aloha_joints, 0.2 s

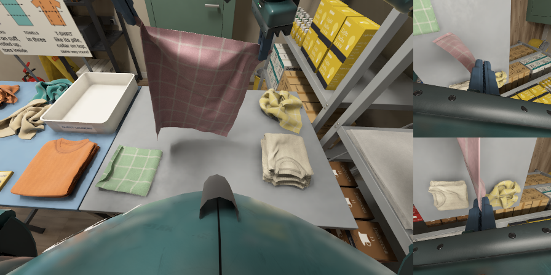R joints 105 23 -82 82 88 -104 -42, 532 -112 1158, 20 -10 -97, 97 18 18, 2. L joints 118 42 -89 90 100 -92 -64, 522 187 1234, 34 -11 -93, 85 -39 36, 2. Torso joints 428. Base. Head 3 51. Camera 105 4 1350, 63 3 -78, 5 -100 0
[2.068, 0.728, -1.550, 1.571, 1.750, -1.606, -1.115, 0.02, 1.827, 0.408, -1.438, 1.429, 1.542, -1.813, -0.738, 0.02, 0.428, 0.000, 0.000, 0.000, 0.052, 0.892]

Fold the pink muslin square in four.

[2.058, 0.694, -1.594, 1.546, 1.707, -1.610, -0.981, 0.00, 1.891, 0.377, -1.514, 1.405, 1.536, -1.799, -0.687, 0.00, 0.428, 0.000, 0.000, 0.000, 0.052, 0.892]
